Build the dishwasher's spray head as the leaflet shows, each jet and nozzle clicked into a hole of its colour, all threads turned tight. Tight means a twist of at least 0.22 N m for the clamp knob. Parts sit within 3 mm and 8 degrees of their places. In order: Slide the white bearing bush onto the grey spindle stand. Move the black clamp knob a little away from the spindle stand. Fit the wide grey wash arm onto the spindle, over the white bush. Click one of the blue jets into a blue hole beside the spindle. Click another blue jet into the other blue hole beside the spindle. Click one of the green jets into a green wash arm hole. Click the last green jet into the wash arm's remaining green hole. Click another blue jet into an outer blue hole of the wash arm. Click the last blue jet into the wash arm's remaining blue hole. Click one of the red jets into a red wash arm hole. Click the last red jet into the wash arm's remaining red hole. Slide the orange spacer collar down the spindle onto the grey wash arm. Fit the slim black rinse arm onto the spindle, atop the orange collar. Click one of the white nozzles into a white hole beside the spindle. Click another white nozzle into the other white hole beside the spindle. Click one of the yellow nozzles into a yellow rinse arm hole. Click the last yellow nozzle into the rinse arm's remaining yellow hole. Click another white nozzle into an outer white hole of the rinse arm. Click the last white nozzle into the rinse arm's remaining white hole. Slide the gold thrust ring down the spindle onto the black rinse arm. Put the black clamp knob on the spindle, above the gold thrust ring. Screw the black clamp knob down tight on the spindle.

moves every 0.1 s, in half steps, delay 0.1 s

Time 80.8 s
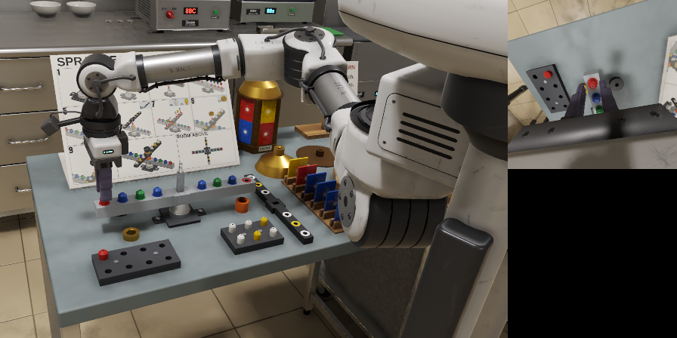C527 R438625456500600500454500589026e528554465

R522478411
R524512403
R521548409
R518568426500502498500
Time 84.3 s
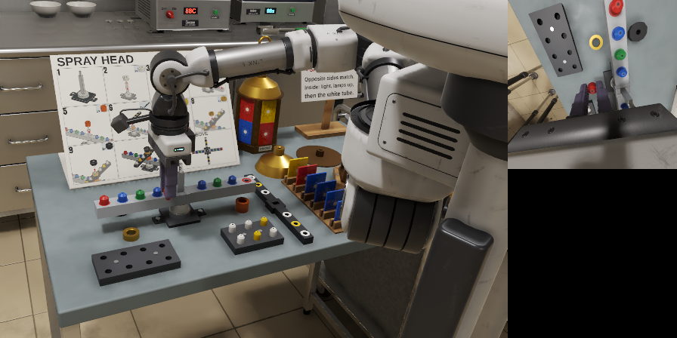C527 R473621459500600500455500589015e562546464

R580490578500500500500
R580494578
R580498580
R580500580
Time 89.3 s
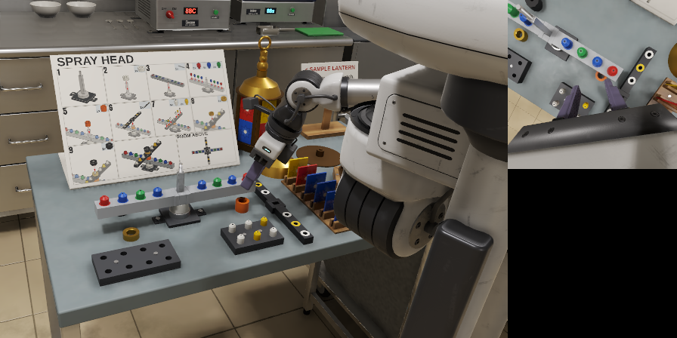C527 R508626479461590521545499589044e616559435

R511528480523574529500e532590470
R508526488522564523500
R502516498514538514500
hold
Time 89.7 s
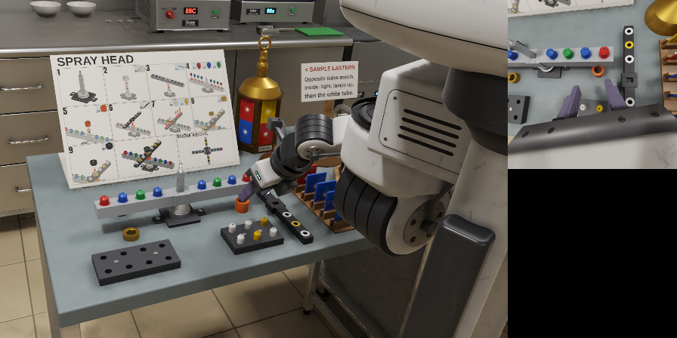C527 R509631475461578549578500562044e621573431

R501500504
hold
hold
B499500500
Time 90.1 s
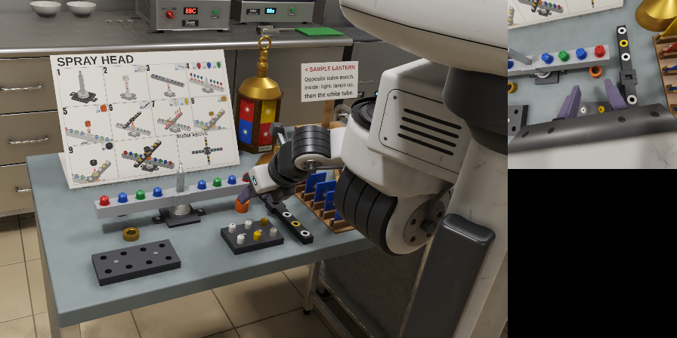C527 R509632475463576553582500557044e620577431

R497500505 B497500500
R491500508 B494500500
R486500513 B491500500
R482500515 B489500500
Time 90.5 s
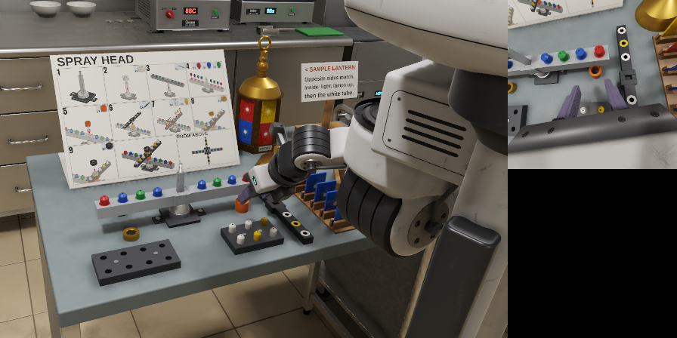C527 R509632475463577553582500557044e620577432

R483500517 B487500500
R482500515 B488500500
R486498513 B490500500
R491500508 B493500500
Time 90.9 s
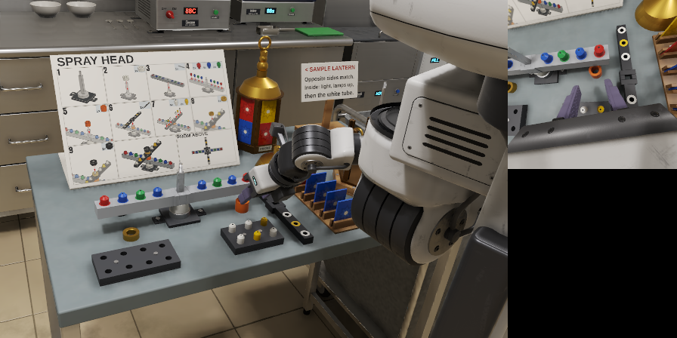C527 R509632475463576553582500557044e621578433

hold
R498500500
hold
hold
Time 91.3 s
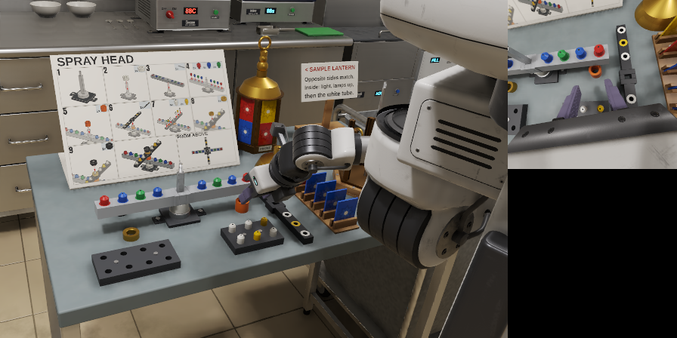C527 R509632475463576553582500557044e621578432

R502500500
hold
hold
R500502500
R500510502502504502500
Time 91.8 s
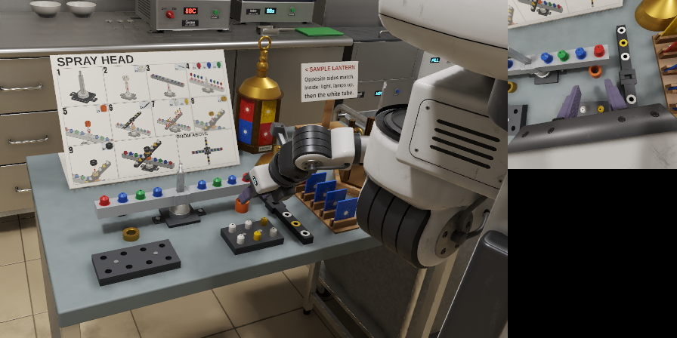C527 R509632475463576553582500557044e621578432

R501518504507510505500
R503524504511516506500
R503524506513520508500
R498518511509516507500
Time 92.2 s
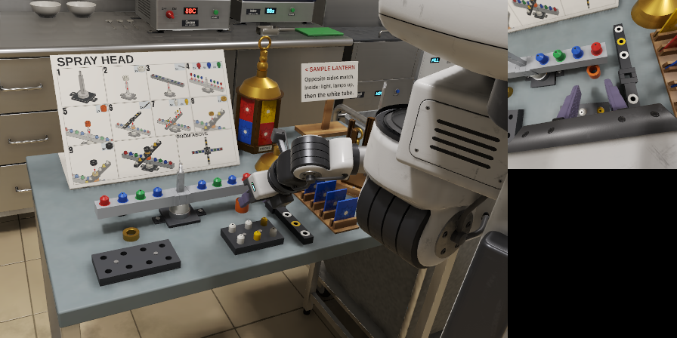C527 R510636476465572560586500551044e620587431

R494514513505508503500
R495508509
hold
R500500500
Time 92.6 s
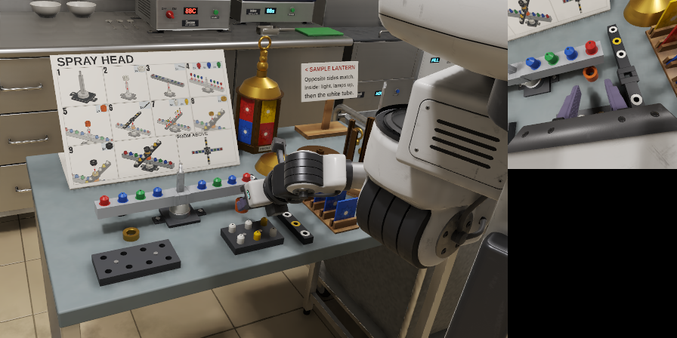C527 R509638478467569564589500546044e619591432

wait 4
R498500502
hold
hold
hold
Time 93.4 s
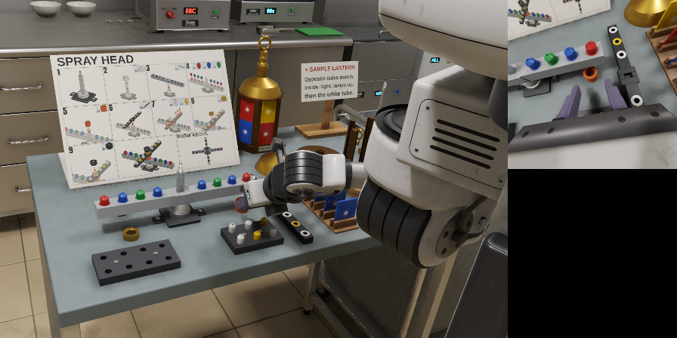C527 R509638478467569564589500546044e619591432

R483516531
R467530558e463514535
R470530552e468512530
R486514527e484504515
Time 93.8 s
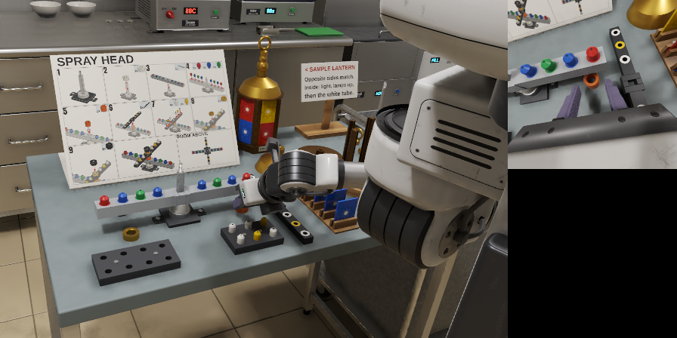C527 R505642485467570564589500546044e614593437

hold
R500500502
hold
R500500500500500500460
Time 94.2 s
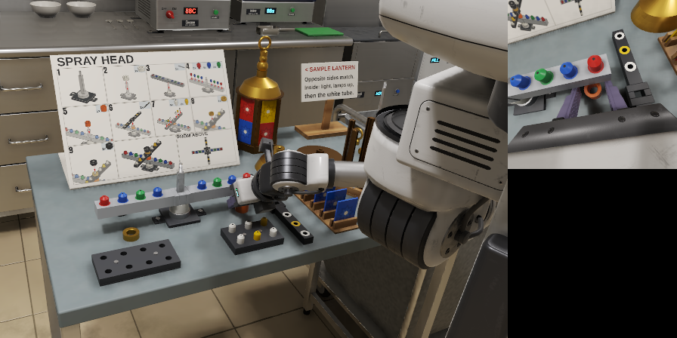C527 R504643487467569564589500546044e613593437

R500500500500500500460
R500500500500500500460
hold
R500500500500500500466
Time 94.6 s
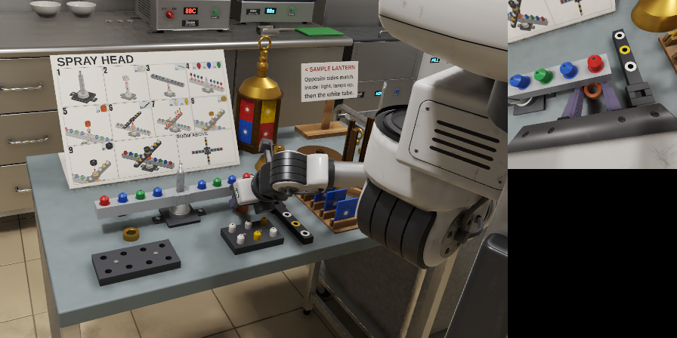C527 R504643487467569564589500546028e613593437

hold
R505496491
R512486478
R514468463
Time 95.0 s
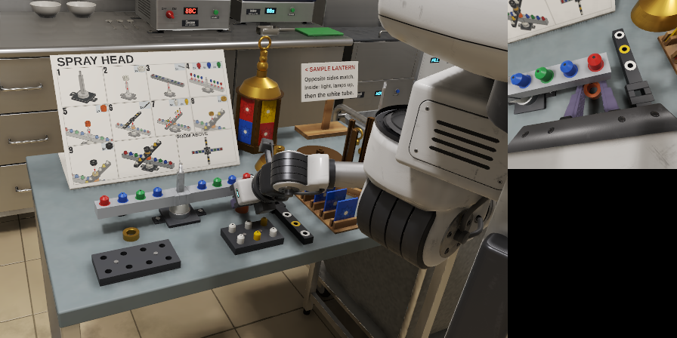C527 R505642485467569564589500546028e614593436

R507446454
R487428458
R461414472e463458545
R441412488
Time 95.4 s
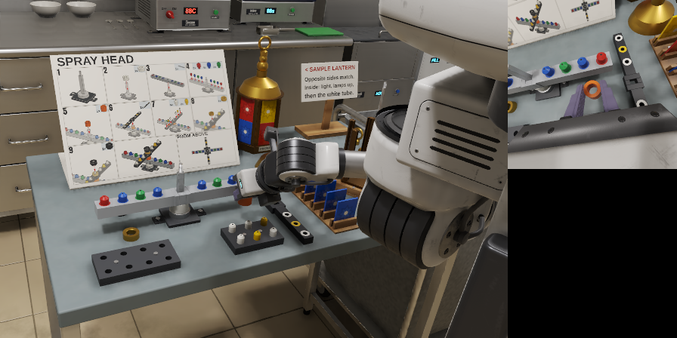C527 R503628477467569564589500546028e613587439

R428414494
R421420499
R415426498
R411440499
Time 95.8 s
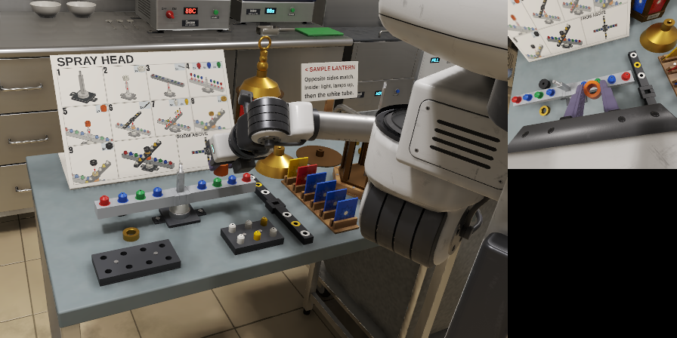C527 R487612476467570564589500546028e596579453

R408458497
R424484497
R455512497
R484522499
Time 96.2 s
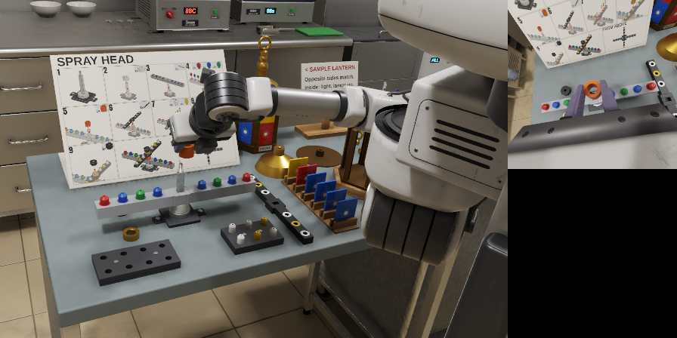C527 R472608475467570564589500546028e579576460

hold
hold
R500502500
hold
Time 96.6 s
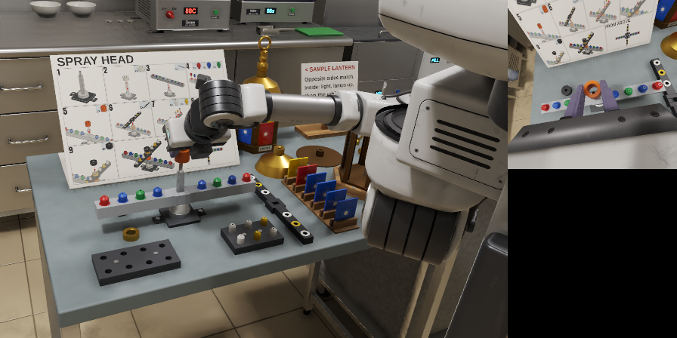C527 R471609475467569564589500546028e579577460

R500510500
R498524498
R498534498e500508500
R498532498e500506500
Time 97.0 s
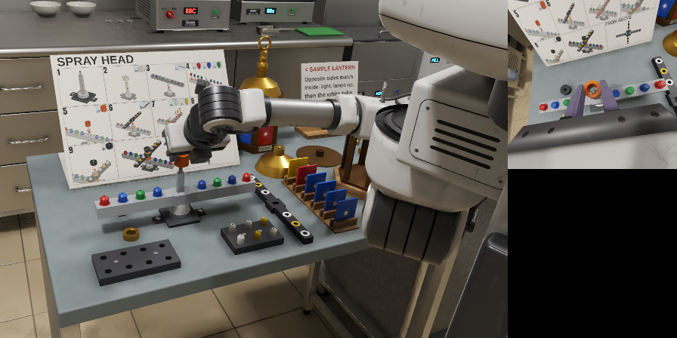C527 R471613475467569564589500546028e579578460

R500524500e498508498
R500518500
R502514500
hold
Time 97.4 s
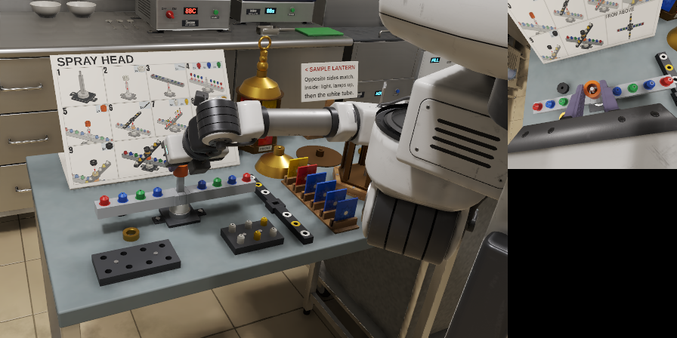C527 R471618475467569564589500546028e579580460

R500500500
hold
hold
R500518500
R500536500
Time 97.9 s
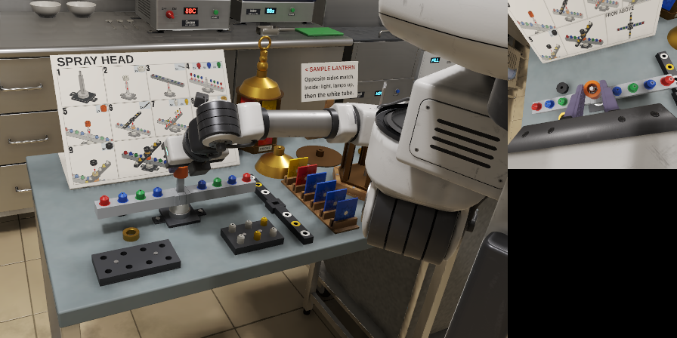C527 R471618475467569564589500546028e579581460

R500548502
R500544502
R502528500
hold
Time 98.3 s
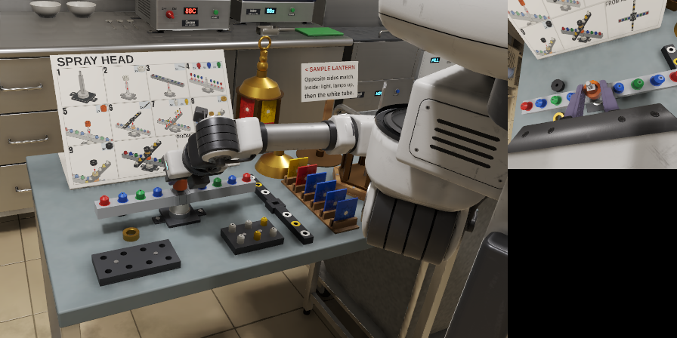C527 R471627475467569564589500546028e579585459

R500502500
hold
R500502502500500498516
hold
hold
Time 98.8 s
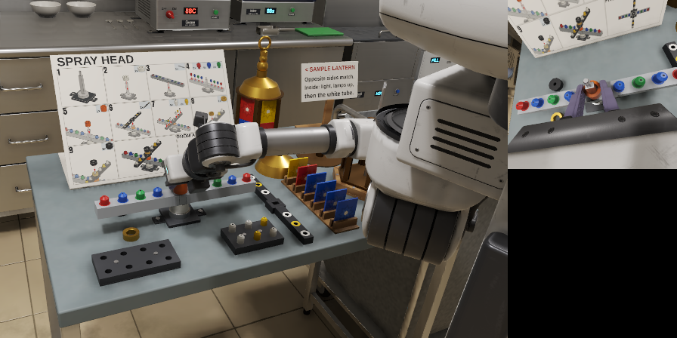C527 R471627475467569564589500546028e579585459

hold
R501498496
R508490485
R516482473500500500504
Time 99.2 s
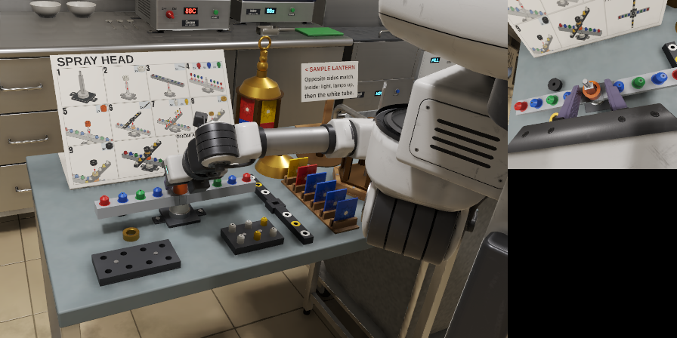C527 R471627475467570564589500546044e579585459

R530480471496500499500
R543482479491500495500
R570494504478500490500
R592506531467500483500
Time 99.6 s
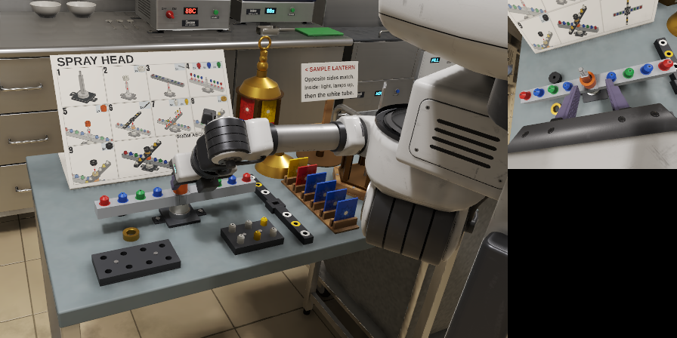C527 R478623470468573561589500546048e587583456

R610516550453500475500
R615518554444500471500
R616522553440500471500
R614528552443500473500
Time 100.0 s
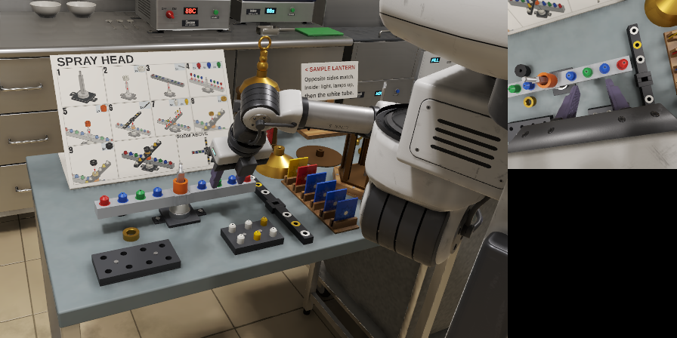C527 R498626479481591537589499546048e600579451

R605538547451498476500
R590548540462498480500
R559550527478500488500
R529544513
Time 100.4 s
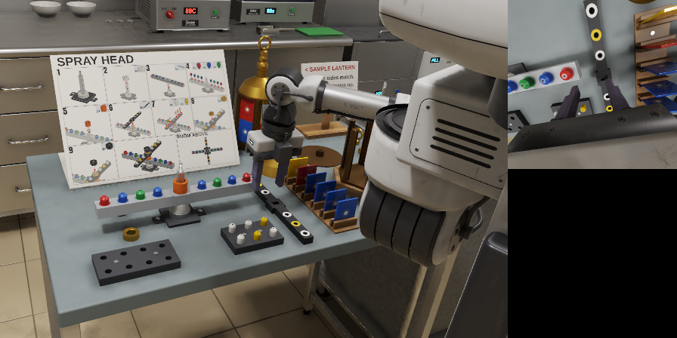C527 R521635489499600501589500547048e604578448

R507528503
hold
hold
hold
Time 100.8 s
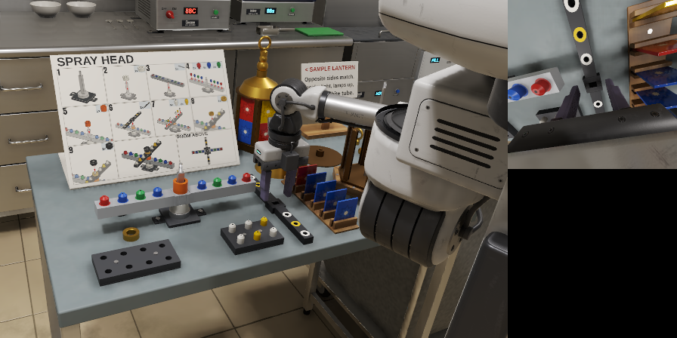C527 R523640490500600500589500546048e604579448

R502520498
R503538495
R501536496
R500520498
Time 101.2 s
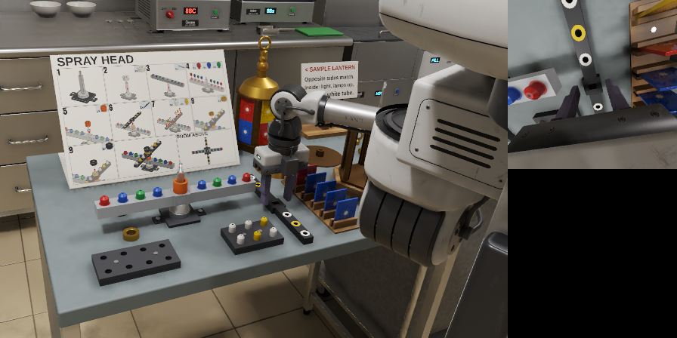C527 R523645490500600500589500546048e604582447

R500508500
hold
hold
R500500500500500500460
R500500500500500500460
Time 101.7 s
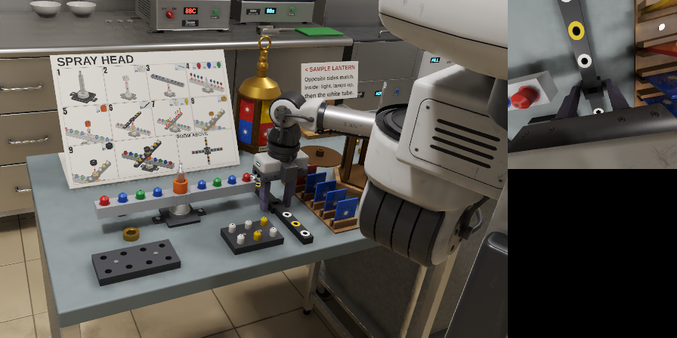C527 R523646490500600500589500546048e604582447

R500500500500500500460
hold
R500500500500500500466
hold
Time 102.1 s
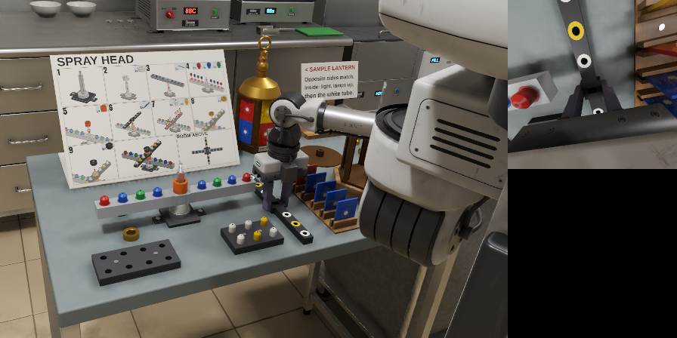C527 R523646490500600500589500546033e604582447

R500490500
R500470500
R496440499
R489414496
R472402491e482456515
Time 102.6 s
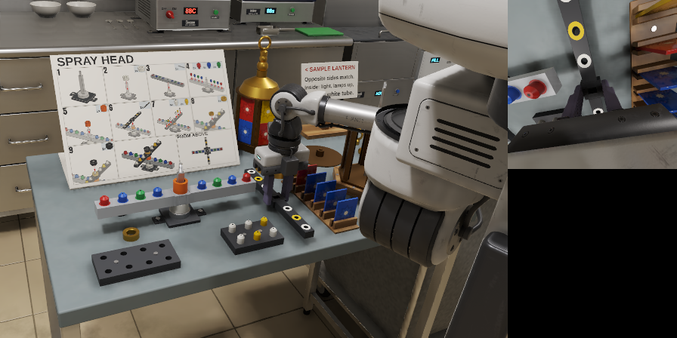C527 R523640489500600500589500546034e604579447

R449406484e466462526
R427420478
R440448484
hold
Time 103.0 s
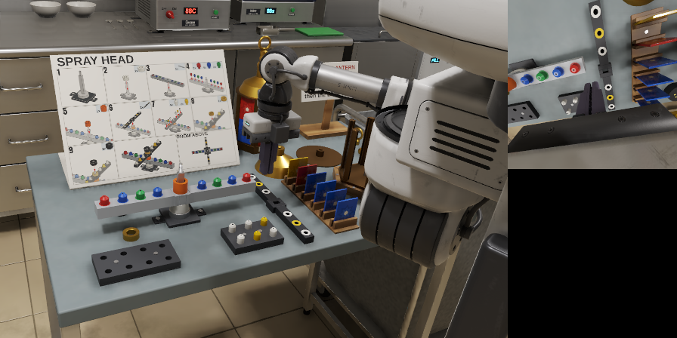C527 R512620486500600500589500546000e596569453

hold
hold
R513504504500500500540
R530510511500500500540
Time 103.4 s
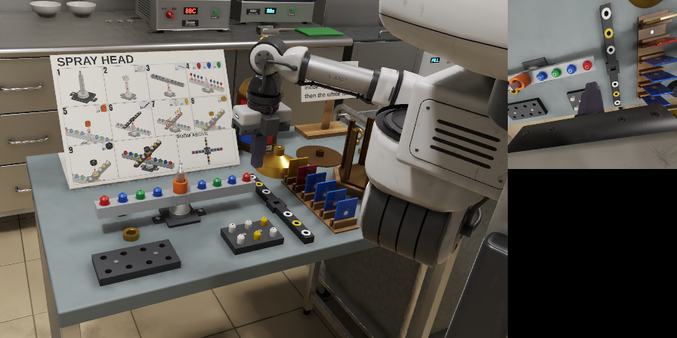C527 R510619486500600500589500546000e595569453

R550532518500500500540
R558554521500500500540
R550574518500500500540
R535582512500500500539
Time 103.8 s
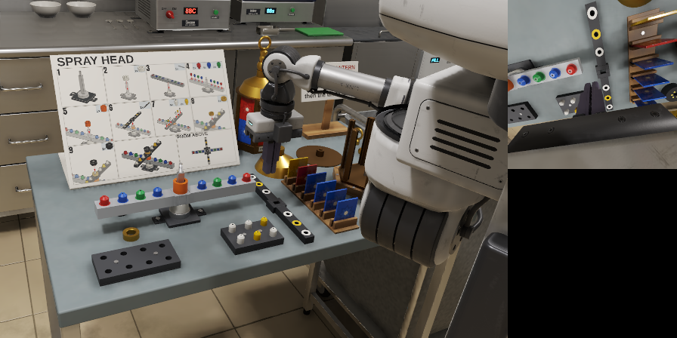C527 R520627489500600500589500546016e603574449

R519570507
R507548503
R500524500
hold
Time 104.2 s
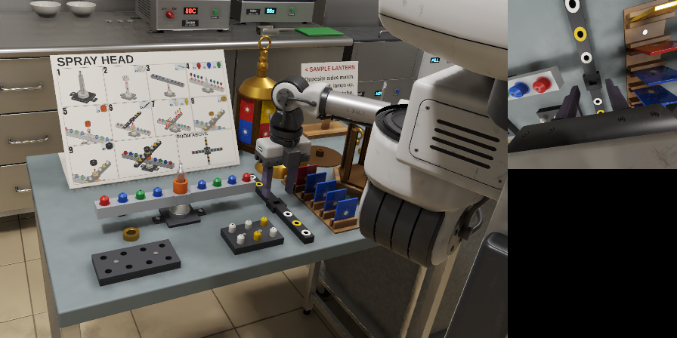C527 R524640490500600500589500546048e604579448

hold
hold
R502520500
R504538499
